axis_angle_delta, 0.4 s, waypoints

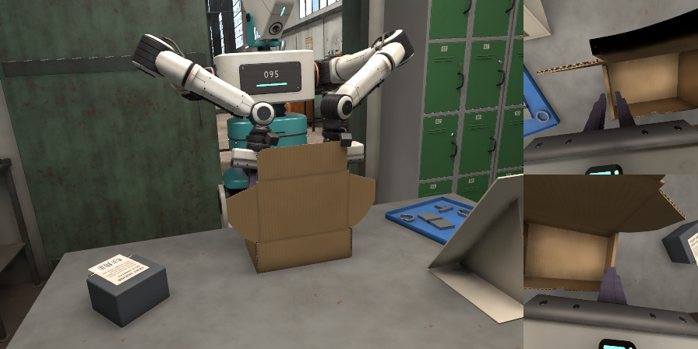R 450 -149 110, 20 -21 -96, -2 -98 21, 0. L 477 72 111, -1 0 -100, -2 -100 0, 22. Base. Camera 1277 -293 460, -94 20 -28, 23 97 -6

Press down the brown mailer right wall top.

right position: -0.2 0.3 -2.6; rotation: -0.05 0.17 0.98 0.5
left position: 0.0 0.0 0.0
base: 0.0 0.0 0.0
